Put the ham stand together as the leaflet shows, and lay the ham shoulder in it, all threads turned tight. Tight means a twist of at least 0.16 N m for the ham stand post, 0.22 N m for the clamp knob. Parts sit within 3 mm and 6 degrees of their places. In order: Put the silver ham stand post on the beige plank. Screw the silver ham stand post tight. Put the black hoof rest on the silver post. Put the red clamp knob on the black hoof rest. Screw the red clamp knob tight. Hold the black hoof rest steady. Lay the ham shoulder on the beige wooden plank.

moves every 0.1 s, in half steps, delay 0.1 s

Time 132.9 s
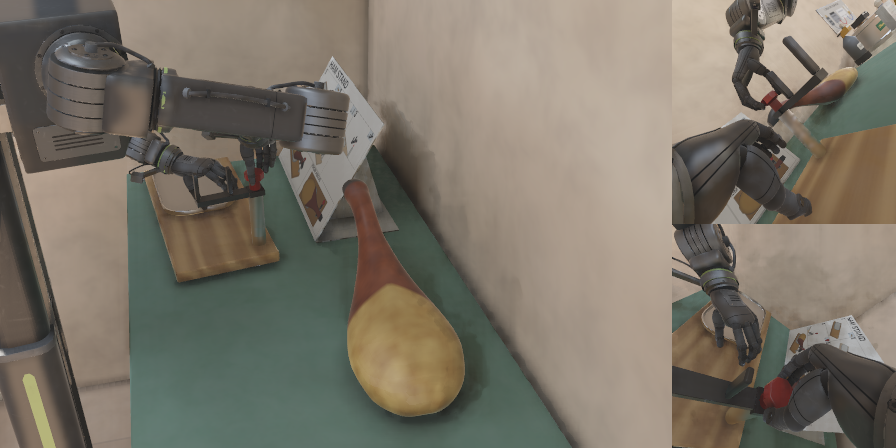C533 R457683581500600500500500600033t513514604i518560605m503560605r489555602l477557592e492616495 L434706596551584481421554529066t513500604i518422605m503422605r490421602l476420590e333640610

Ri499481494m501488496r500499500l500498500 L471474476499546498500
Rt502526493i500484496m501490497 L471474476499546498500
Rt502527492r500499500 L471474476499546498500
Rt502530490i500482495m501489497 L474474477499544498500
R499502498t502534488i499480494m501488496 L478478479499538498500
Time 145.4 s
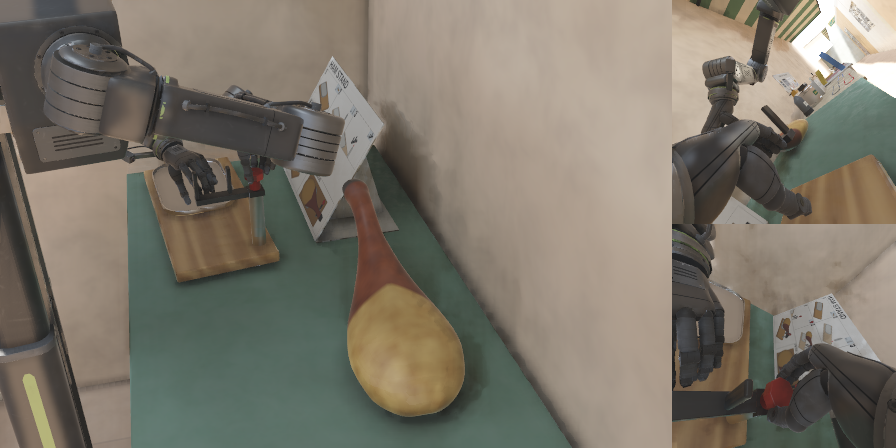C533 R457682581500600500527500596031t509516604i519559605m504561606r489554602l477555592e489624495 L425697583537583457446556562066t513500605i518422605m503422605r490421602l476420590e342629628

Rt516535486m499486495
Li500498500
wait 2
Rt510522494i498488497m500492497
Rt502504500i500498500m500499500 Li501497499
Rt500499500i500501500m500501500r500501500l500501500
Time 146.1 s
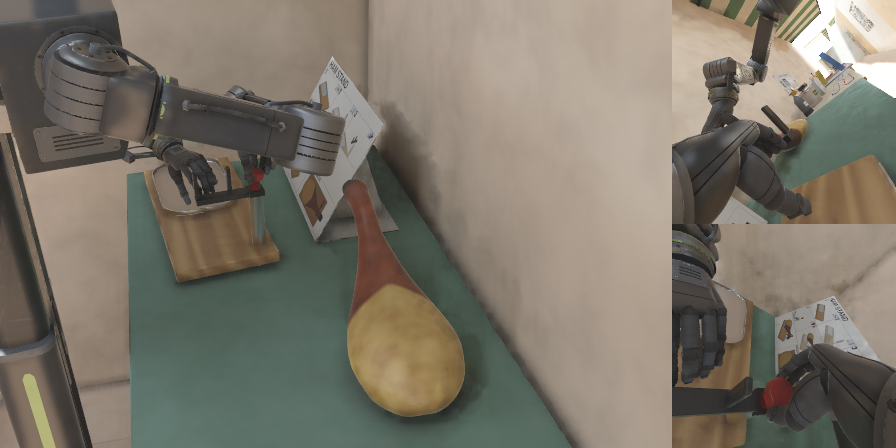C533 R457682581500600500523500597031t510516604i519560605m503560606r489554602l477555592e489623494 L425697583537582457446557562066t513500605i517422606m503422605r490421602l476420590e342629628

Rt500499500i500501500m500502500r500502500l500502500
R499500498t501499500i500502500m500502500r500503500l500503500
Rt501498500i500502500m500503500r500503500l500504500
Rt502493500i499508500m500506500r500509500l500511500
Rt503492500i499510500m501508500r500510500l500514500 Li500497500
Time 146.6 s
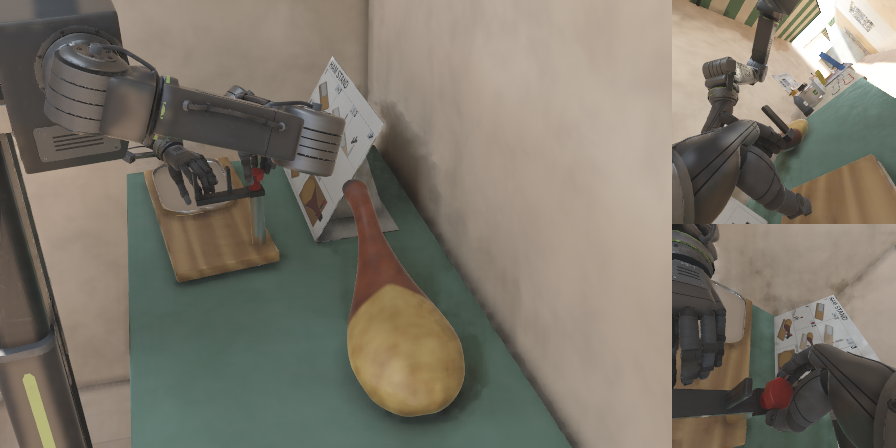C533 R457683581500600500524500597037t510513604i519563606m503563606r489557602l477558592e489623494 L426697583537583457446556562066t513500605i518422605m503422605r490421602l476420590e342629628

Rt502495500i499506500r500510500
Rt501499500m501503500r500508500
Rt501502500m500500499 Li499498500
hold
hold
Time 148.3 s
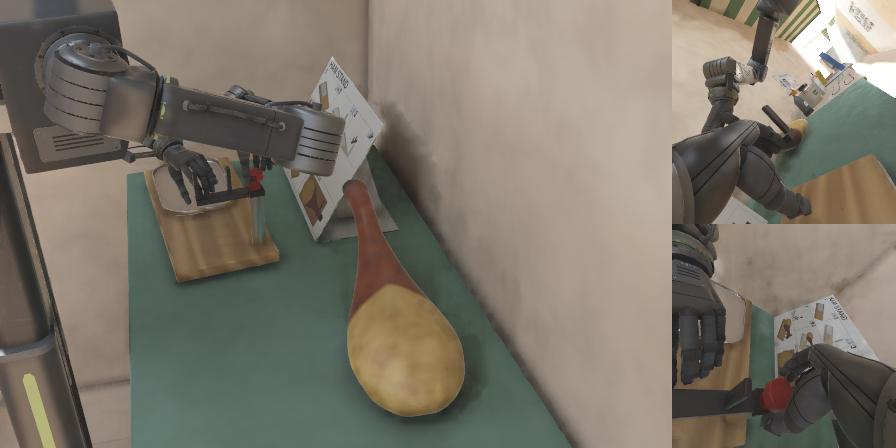C533 R457682581500600500524500597053t513507604i518572606m503572605r489573602l477574591e489623494 L425697584537583457446556562067t513500605i518420605m503422605r490421602l476420590e342629628

R500478497t500485498i500515498m500515500r500515500l500512495 L489494525i500501501
R500462497t500490498m500511500 L489480525499502498500
R502448496500504500500t500495499 L492462520499506496500i500502500
R509448489500512503500e513470494 L495444513500514490500
R518458480499520506500i500503499 L497432510501524484500
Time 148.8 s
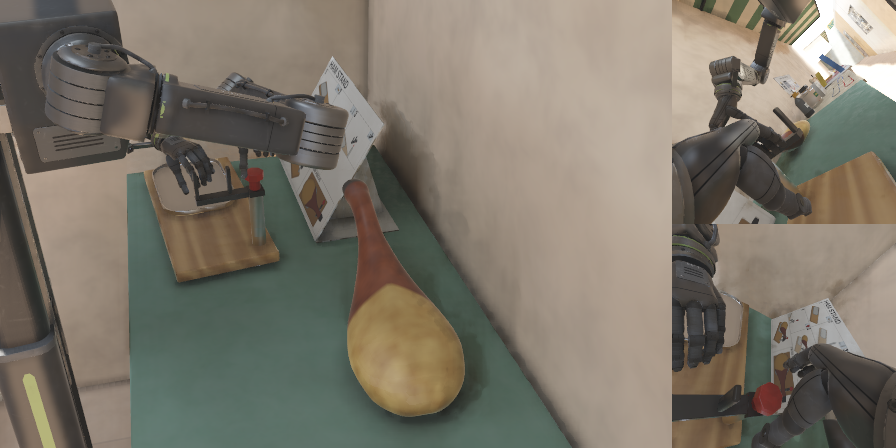C533 R457675581500600500526500597080t513490603i518586605m503590605r489590603l477587586e490621494 L423693589538582456448557563066t513500605i518421605m503422605r490421602l476420590e341625630

R530474469501530509500 L500426510501530477500
R535488463501538512500 L501422509502536474500
R540498457499544513500 L501422509500538473500
R542500456499546513500e506504459 L501422509500538473500
R542500456498546511500e511486463 L506426508499538471500
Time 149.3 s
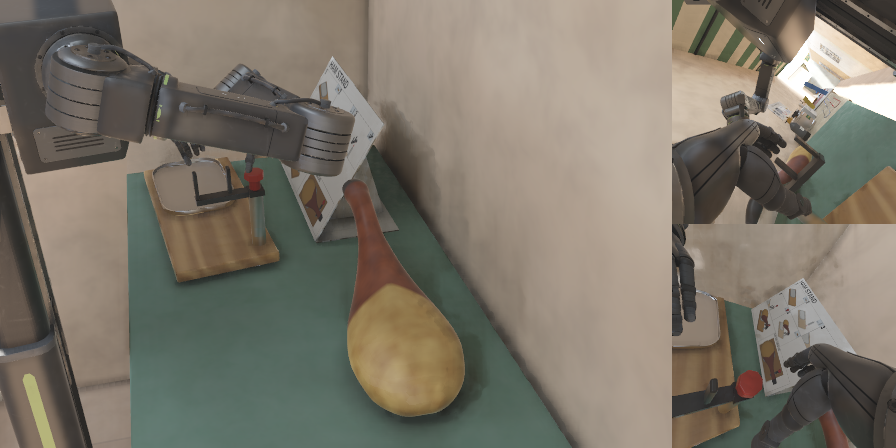C533 R464671574492600501549503587080t513489603i518588605m503590605r489590603l477587586e492619487 L424677592540576448475563573066t513500605i518421605m503422605r490421602l476420590e343616635

R540500457498546511500e514468471 L515432504499538471500
R540500457499546513500e516452474 L530442494499540471500
R542500456499546513500e515448477 L541452488500538473500e565506530
R542498456501544512500e511456475 L544464486499532478500
R542498456499544513500e510456476 L538474488500524483500
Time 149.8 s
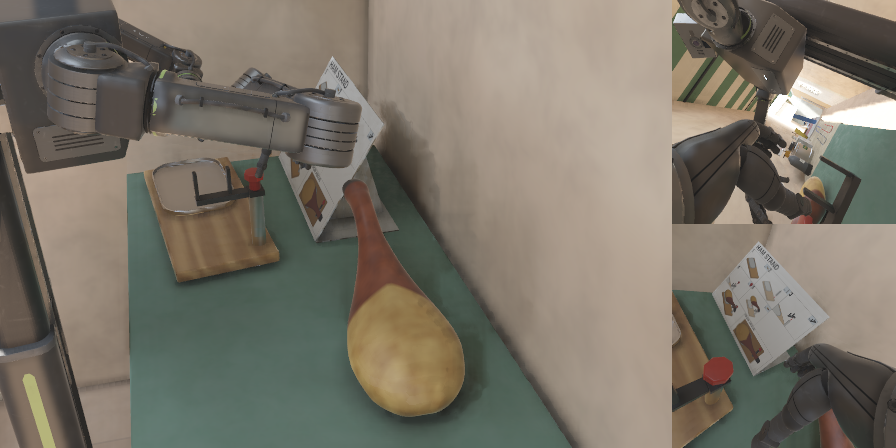C533 R473671565483599505575509565080t513489603i518588605m503590605r489590603l477587586e495613481 L429664591538568437510565576066t513500605i518421605m503422605r490421602l476420590e352613640

R540498457499544513500e509450479 L525484490500514490500
R542498456498546511500e508452480
R542498456498546511500e505458479 L502498496
R541500454498546511500e504462475
R539500455499546513500e503466476
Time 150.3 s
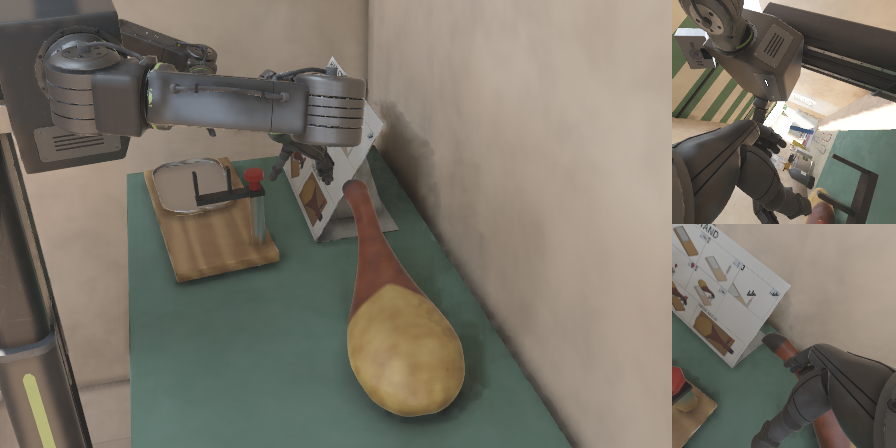C533 R482671556477597511591518536080t513489603i518588605m503590605r489590603l477587586e497603475 L433661590536566434520564574066t513500605i518421605m503422605r490421602l476420590e357620640

R538500456499544513500e501470477
R533498464500538510500e501476477
R526498472499528506500
R514500482500516503500
hold
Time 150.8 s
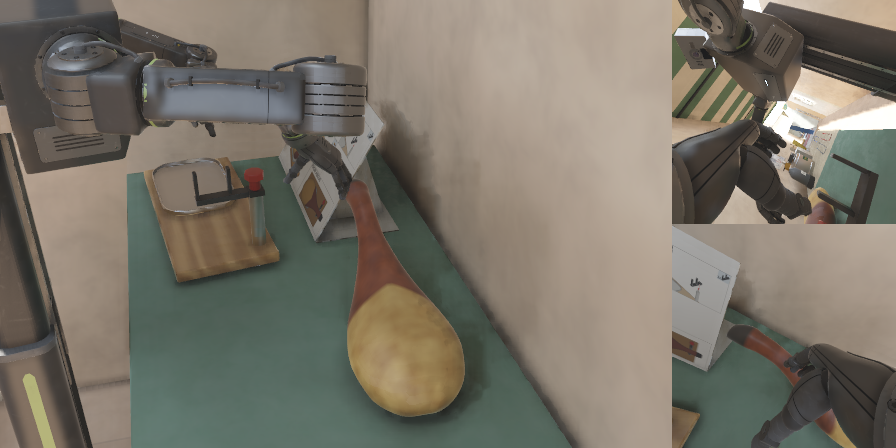C533 R489671549474595518596525510080t513489603i518588605m503590605r489590603l477587586e497598470 L433661590537566434519564574066t513500605i518421605m503422605r490421602l476420590e357620640

hold
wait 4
R496498498 L496500498
hold
hold
hold
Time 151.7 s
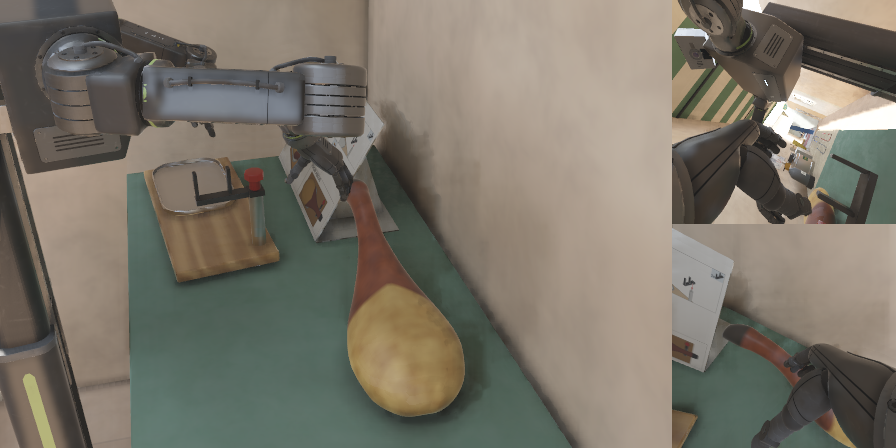C533 R489671548474595518596525508080t513489603i518588605m503590605r489590603l477587586e497598469 L433661590537566434519564574066t513500605i518421605m503422605r490421602l476420590e357619640

L498498497
R499490498e500490500 L498488497e501486502
R499474498e500474500 L499472498e501470502
R499458498e500460500 L499458498e501458502
R499454498e500456500 L499456498e500456500
R499462498e500464500 L496464498e500464500
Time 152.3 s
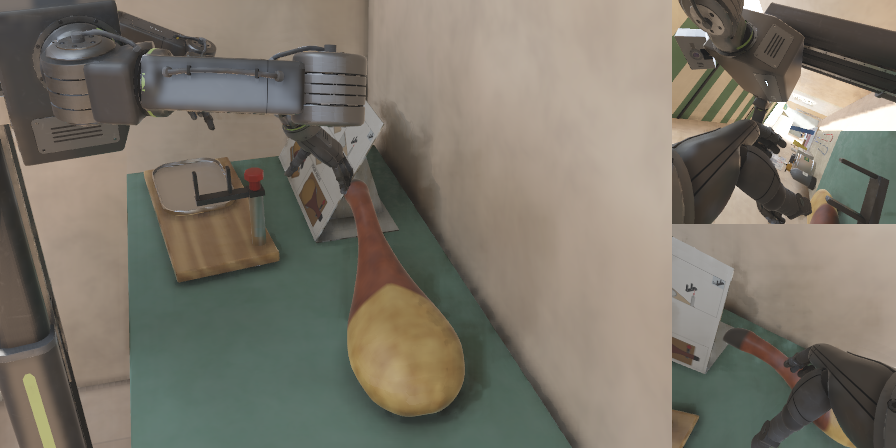C533 R490666548474595518596525508080t513489603i518588605m503590605r489590603l477587586e497594469 L433656590537566434520564574066t513500605i518421605m503422605r490421602l476420590e357615641

Le499480498
hold
hold
hold
hold
B500495499
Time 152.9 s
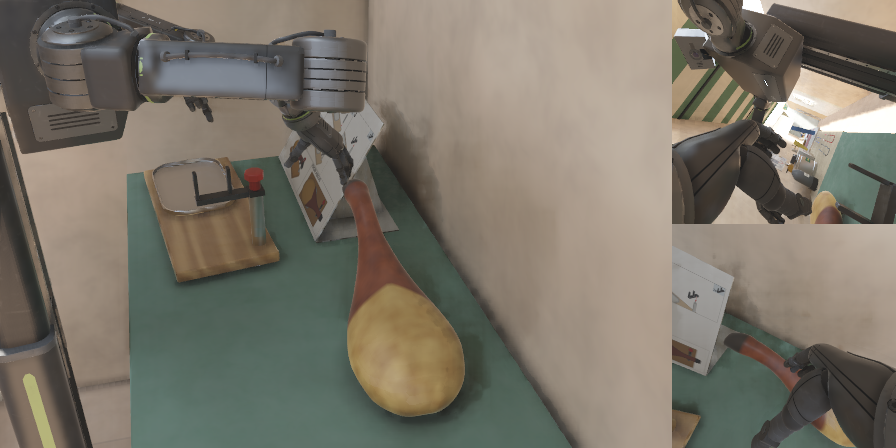C533 R490663548474595518596525508080t513489603i518588605m503590605r489590603l477587586e497589469 L433653590537566434519564574066t513500605i518421605m503422605r490421602l476420590e356611641

B500484496
B500469492
B500457488
L504496485 B500448486
B500443485
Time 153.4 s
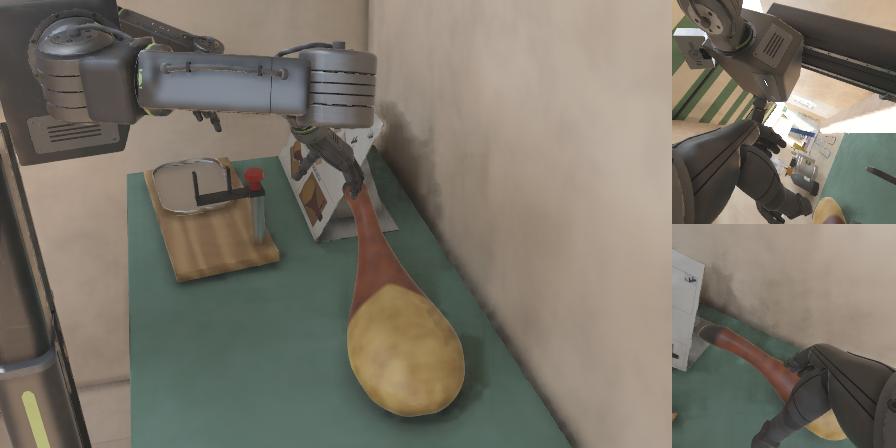C533 R496663532474595519597525505080t513489603i518588605m503590605r489590603l477587586e500589455 L440653575535566433522564574066t513500605i518421605m503422605r490421602l476420590e363611630

B500443485
R495500503 B500447486
B500455488
B500466491
B500479494
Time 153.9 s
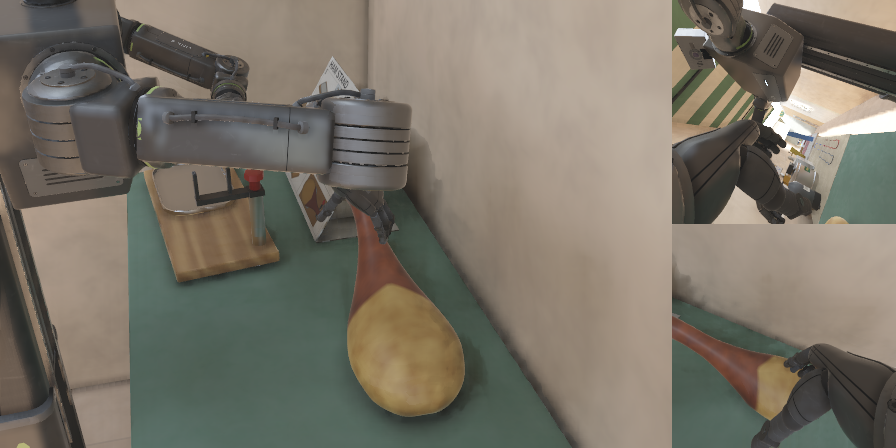C533 R506663499475595521597525501080t513489603i518588605m503590605r489590603l477587586e507589423 L453653545531566432525564573066t513500605i518421605m503422605r490421602l476420590e379611604

hold
hold
hold
hold
hold
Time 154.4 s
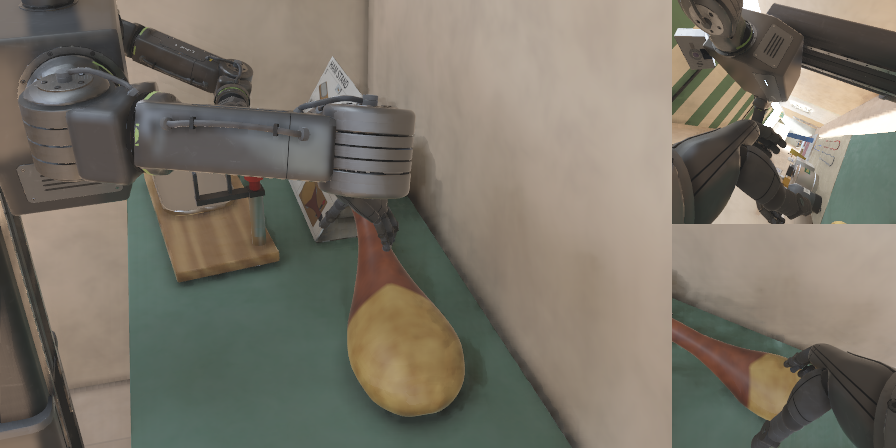C533 R506663497476595520597525500080t513489603i518588605m503590605r489590603l477587586e508589417 L454653543531565431526564572066t513500605i518421605m503422605r490421602l476420590e382611599

hold
hold
hold
hold
hold
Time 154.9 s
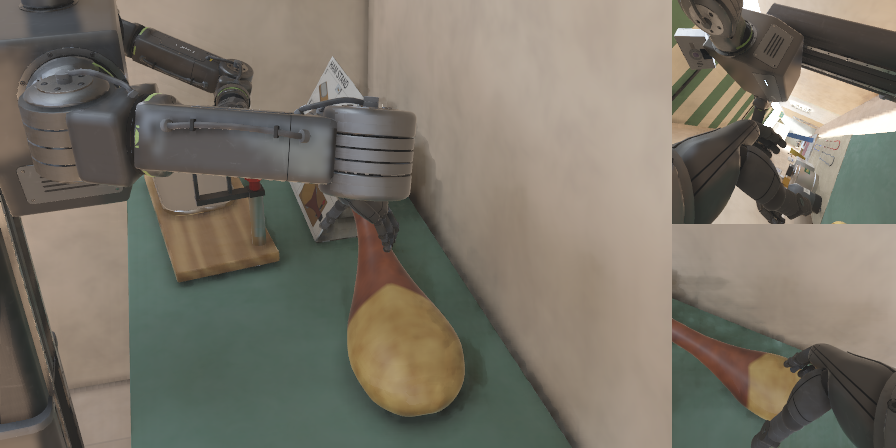C533 R507663496475595521597525500080t513489603i518588605m503590605r489590603l477587586e508589417 L454653542531566431526564572066t513500605i518421605m503422605r490421602l476420590e382611599

hold
hold
L505496497498498497500
L520492493496492491500e504506499
L539484489491484484500e509510499
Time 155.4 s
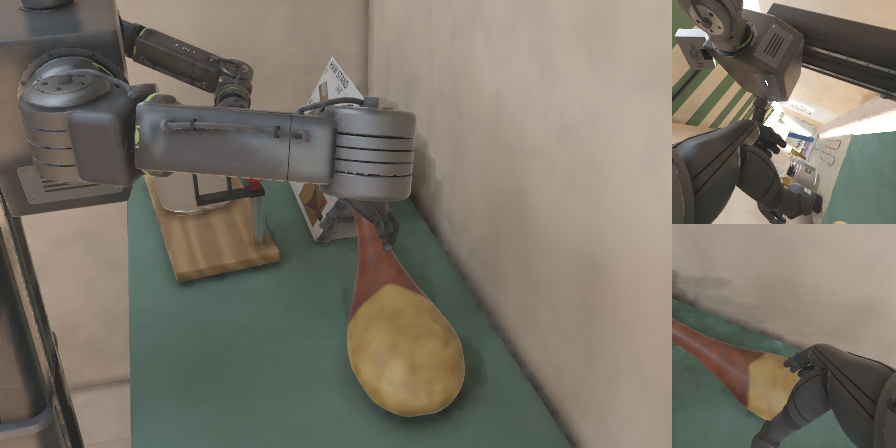C533 R507663496475595521597525500080t513489603i518588605m503590605r489590603l477587586e508589417 L455652542532565431526564572066t513500605i518421605m503422605r490421602l476420590e382611599

L560478487487476475500e514512500
L581468487482468468500e520520498
L600462488482460464500e527526496
L616456491481452462500e534530496
L630456496483446463500e544530496
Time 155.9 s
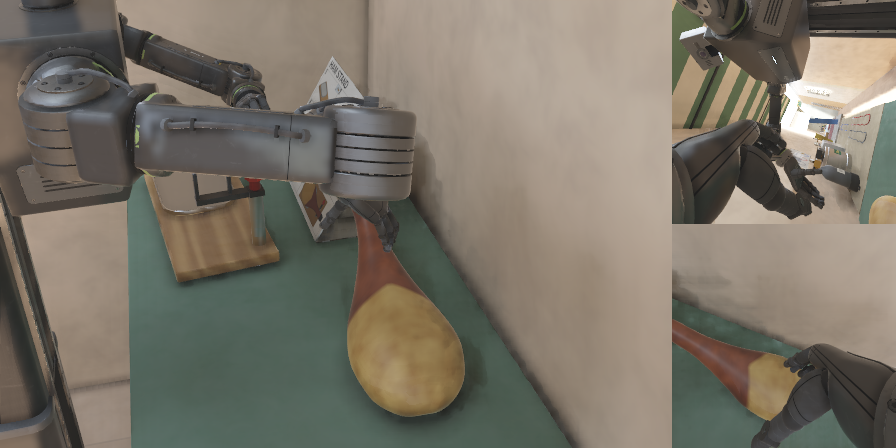C533 R507663496476595521597525500080t513489603i518588605m503590605r489590603l477587586e508589417 L472646539557548434524567570066t513500605i518421605m503422605r490421602l476420590e386615599

L640458501489440466500e554530496
L644462503496438471500e565526498
L644472503503438480500e575520498
L641488498516442491500e586512498
L631506488527450503500e595502496
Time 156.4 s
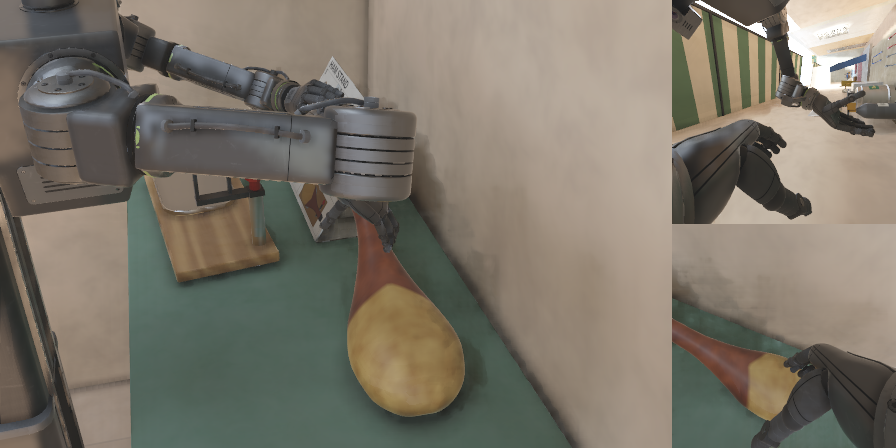C533 R507663496475595521597525500080t513489603i518588605m503590605r489590603l477587586e508590417 L503638541588529464508567574066t513500605i518421605m503422605r490421602l476420590e398621598

L616522477541460513500e603490496
L597536468553472523500e605476496
L573548461566488531500e607460495
L547556459578504538500e607440495
L520558466586518542500e605426492
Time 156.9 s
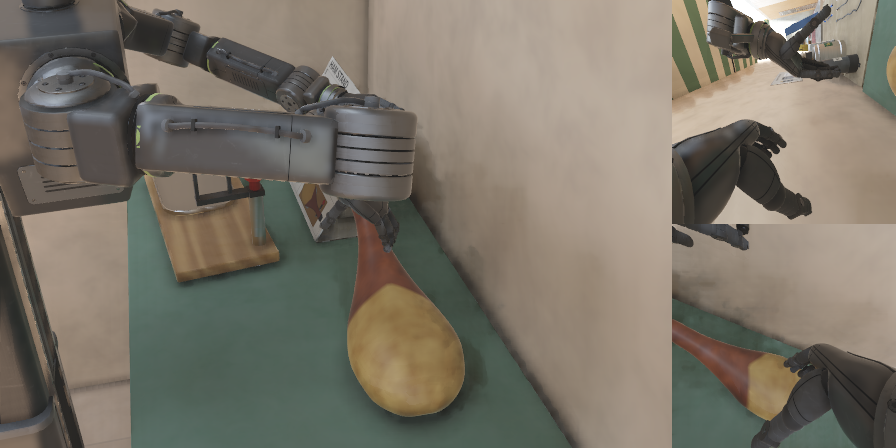C533 R507663496475595521597525500080t513489603i518588605m503590605r489590603l477587586e508589417 L527645536588547497483537591066t513500605i518421605m503422605r490421602l476420590e420619597

L496554481591528546500e595412492
L474546498592538547500e585404489
L458534517589546550500e574396487
L447520535583550549500e562394483
L441504549575548550500e549394483
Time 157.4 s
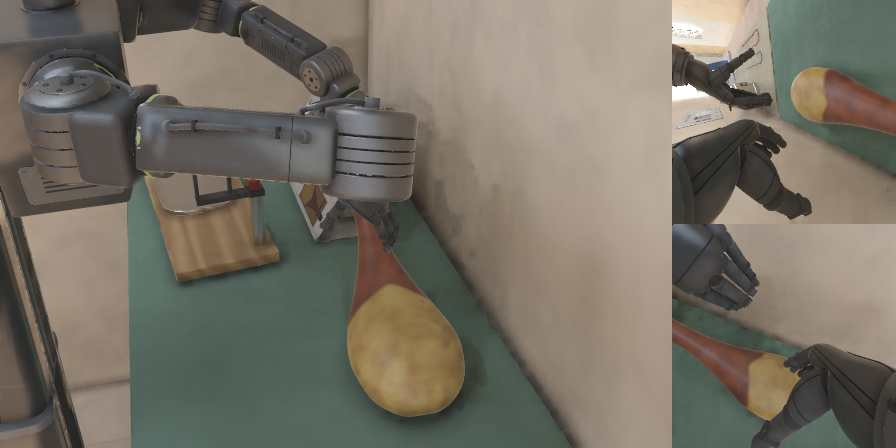C533 R507663496475595521597525500080t513489603i518588605m503590605r489590603l477587586e508590417 L525656535573566516502475597066t513500605i518421605m503422605r490421602l476420590e439601595

Re500500500 L438490558566546549500e538400481
L439480563556540548500e529408479
L443472562547536545500e519420482
L450468555538528539500e515426480
L458470544529522534500e510442483
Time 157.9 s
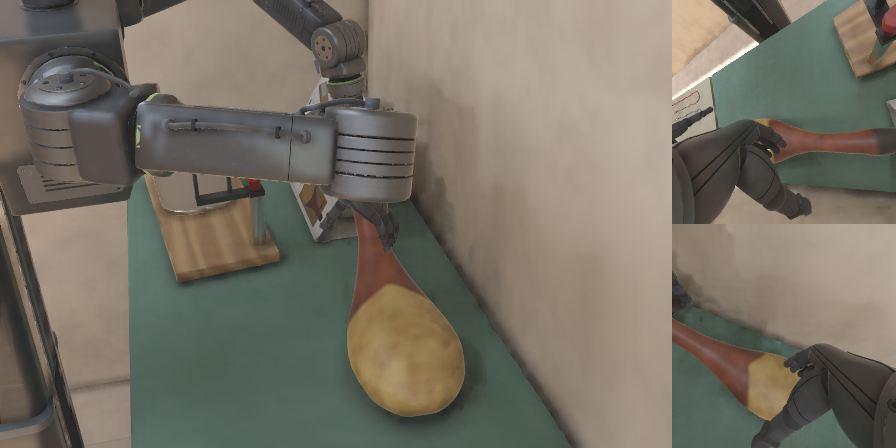C533 R507663496475595521597525500080t513489603i518588605m503590605r489590603l477587586e508590417 L511654549554578530549442565066t513500605i518421605m503422605r490421602l476420590e447581592

L467474533520516525500e508454484
L478482521512510516500
L488490511506504508500
hold
hold
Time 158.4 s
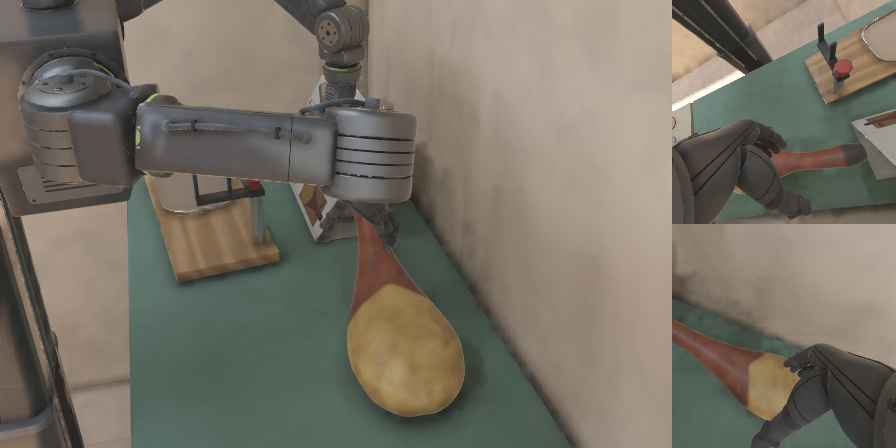C533 R507663496475595521597525500080t513489603i518588605m503590605r489590603l477587586e508590416 L505650555546582534563443552066t513500605i518421605m503422605r490421602l476420590e447571590

hold
Rt508496499i500499500m500497500r500497500l500498501
Rt515492497i500501500m500489501r500494501l500492504
Rt515492496i500502499m500489500r500494501
Rt515495497m500490500r500494500
Rt513498497r500496500l500497502
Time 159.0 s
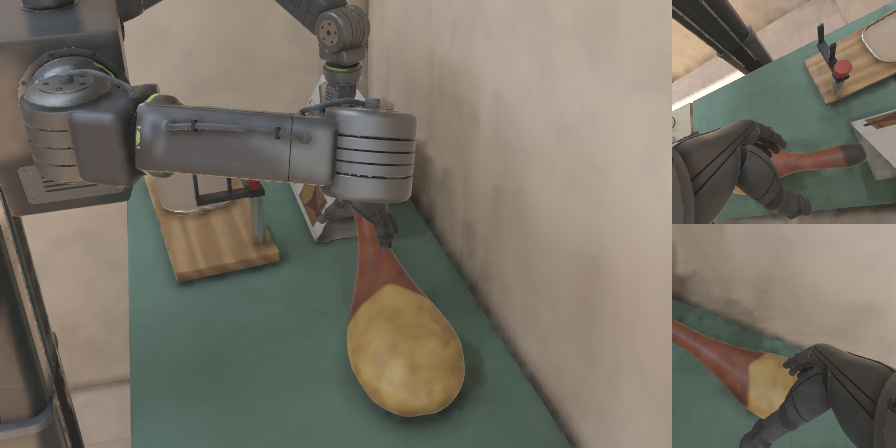C533 R507663496475595521597525500080t525483601i518586605m503581606r489585603l477581589e508590416 L505650555546582535563443552066t513500605i518421605m503422605r490421602l476420590e447571590

Rt512499497i501504498r500496499
Rt514500496r500496499
Rt514501495r500496499
Rt514501495
Rt512501495
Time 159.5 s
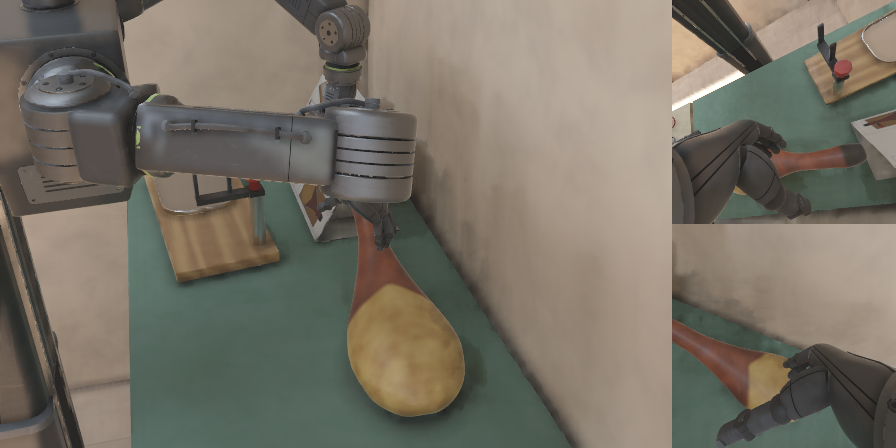C533 R507663496475595521597525500080t546481595i518587605m503577606r489578602l477577591e508590416 L505650555546582535563443552066t513500605i518421605m503422605r490421602l476420590e447571590

Rt509501496
Rt512502494
Rt513503493
Rt512503493
R501504494500504500500t513504491 L501498492501502502500t500506500i500494500m500494500r500494500l500496498
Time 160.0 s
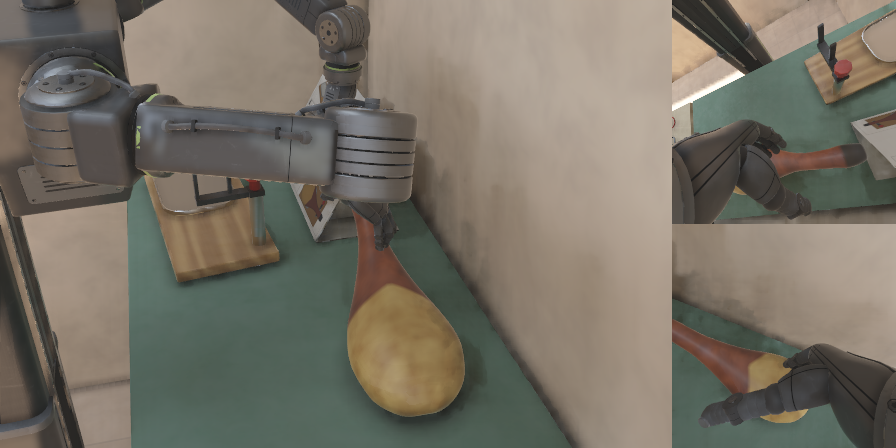C533 R507663496475595521597525500080t564484587i518587605m503577606r489577602l477577591e508590416 L505650555546582535563443552066t513500605i518421605m503422605r490421602l476420590e447571590

R508512487500512503500t512504490 L503498480500506503500t500510499i500490499m500489500r500489500l500493496
R517524476500522507500t512504490 L508500470501512504500
R526536464501534509500t510504490 L511502463501514504500t500505499i500495499l500494497
R532546455501542512500t508503491 L513506456499518506500
R534550451501546512500t509504489e493528476 L514508451500520507500
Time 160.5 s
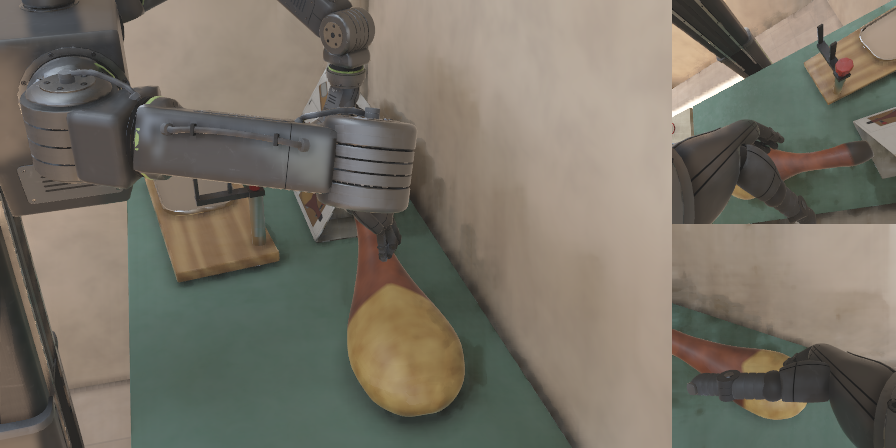C533 R509666493475594524595528489078t583491573i518587605m503577606r489577602l477577591e507592414 L506650551546583532567444549081t513510603i518411604m503411605r489410602l477416588e451572587

R536552450501546512500t508504489e492526479 L511518453499524508500
R537550452501546512500t507505490i500503499e492524479 L509530461499526508500
R536552450501546512500t507506488e492526481 L508542473499526508500
R536550450501546512500t506506488 L504552482499526508500
R534552451501548512500t505505489i499500500 L502558489499526508500
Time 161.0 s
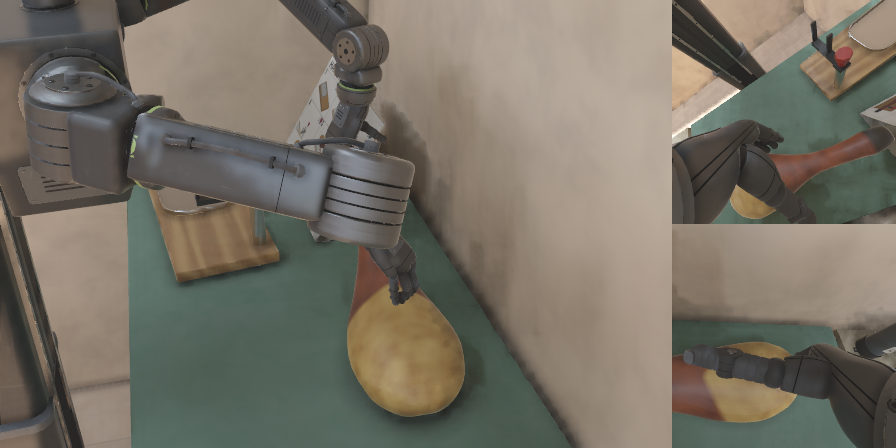C533 R518678483476591533583537458073t594497557i518589604m503577606r489577602l477577591e505598409 L509655542545586524578449536081t513510603i518410604m503411605r489410602l477412586e459575581

R535550453499548513500t504505490i500499500 L499566496499526508500e524536478
R535552453499546513500 L499570498499526508500
R537550452499546513500i500499500 L498572501499526508500
R536550450501546512500i500496501 L497572502499526508500
R534550451501548512500i500495501 L497572502499526508500
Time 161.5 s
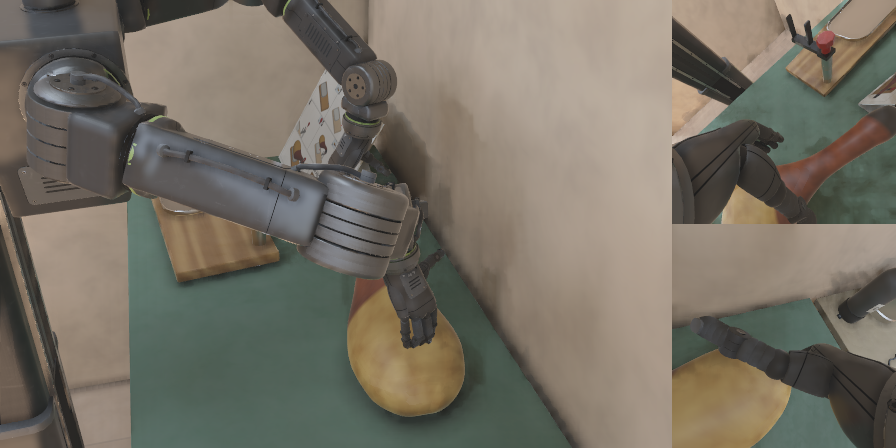C533 R526689473480589541559545433066t601504543i518588604m503577606r489577602l477578590e503605406 L510670540543589514587455521081t513510603i518410604m503411605r489410602l477412586e463584576

R534550451500548510500i500495501 L498566501500524507500
R534550454500546510500i500496501e495524506 L497558500500522507500
R532546458500542510500i500496500 L497550500499518506500
R525538465500534510500 L497542500501516504500
R517524476499524506500i500497500 L498532501500512503500
